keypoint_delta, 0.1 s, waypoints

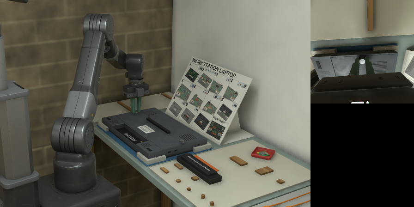R -82 775 2045, 0 100 0, 85 0 53, 17. Base. Camera 827, 0 34 94, 100 -1 0

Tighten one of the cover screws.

R500499500486500508515500492 B500500500
